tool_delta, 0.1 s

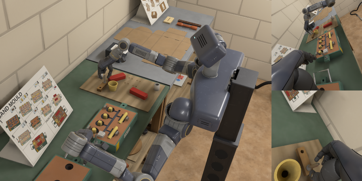R -106 1178 1629, 0 100 0, -97 0 -25, 13, tips 15 27 124, 15 67 125, 6 43 74, -10 40 66, -21 39 60. L -127 1046 934, 2 98 17, -7 17 -98, 96, tips 15 12 123, 21 -106 124, 4 -106 125, -13 -107 122, -28 -104 102. Base. Camera 2109, 4 61 79, 100 -7 0

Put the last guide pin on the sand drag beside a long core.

R500500500500500500493t500504500i500495500m500500500r500500500l500500500 L500500500 B500500500
